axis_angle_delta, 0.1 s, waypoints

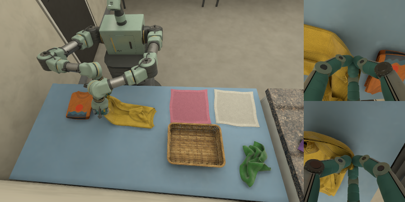R 429 -86 957, -1 -1 -100, -97 26 1, 3, tips 0 -14 145, 6 0 147, -8 2 146. L 570 -86 960, 10 -22 -97, 70 -68 23, 0, tips 0 6 148, 8 -6 148, -2 -3 143. Base. Camera 968 315 1835, -49 -10 -87, -8 99 -7

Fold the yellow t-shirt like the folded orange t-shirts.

right position: 0.8 8.6 2.5; rotation: 0.42 -0.91 0.04 0.7; gripper: 4.1; thumb: 0.0 2.8 -1.9; index: -3.9 -1.9 -4.1; middle: 3.8 -1.9 -3.7
left position: 0.8 8.6 3.0; rotation: -0.58 0.81 -0.03 0.8; gripper: 4.8; thumb: 0.0 -3.3 -2.7; index: -3.8 2.4 -4.0; middle: 3.1 2.0 -3.2
base: 0.0 0.0 0.0
